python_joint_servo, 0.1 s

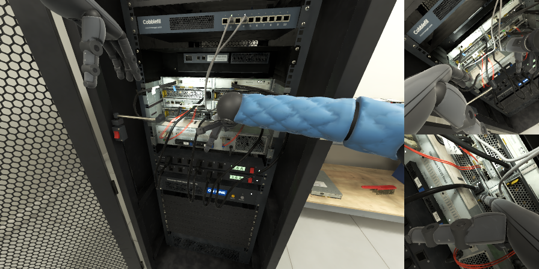R joints 126 3 -102 72 58 -64 54, 742 38 -20, 36 -19 -91, 89 37 27, 83, tips 94 -7 95, 34 145 94, 6 40 64, -13 37 59. L joints 155 49 -86 96 99 -102 49, 521 259 203, 0 0 -100, -100 0 0, 96, tips 17 13 122, 29 -106 123, 6 -107 125, -18 -107 121. Torso joints 154. Camera 242 20 231, 88 18 -44, 20 -98 0
right.servo_j([2.192, 0.058, -1.772, 1.251, 1.016, -1.120, 0.941])
right.gripper.move(0.083)
right.move_thumb(0.094, -0.007, 0.095)
right.move_index(0.034, 0.145, 0.094)
right.move_middle(0.006, 0.040, 0.064)
right.move_ring(-0.013, 0.037, 0.059)
left.servo_j([2.697, 0.853, -1.494, 1.684, 1.725, -1.777, 0.853])
left.gripper.move(0.096)
left.move_thumb(0.017, 0.013, 0.122)
left.move_index(0.029, -0.106, 0.123)
left.move_middle(0.006, -0.107, 0.125)
left.move_ring(-0.018, -0.107, 0.121)
torso.move(0.154)

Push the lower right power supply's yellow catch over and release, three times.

right.servo_j([2.190, 0.053, -1.771, 1.236, 1.018, -1.116, 0.932])
right.move_index(0.033, 0.145, 0.094)
left.servo_j([2.696, 0.852, -1.493, 1.683, 1.725, -1.776, 0.853])
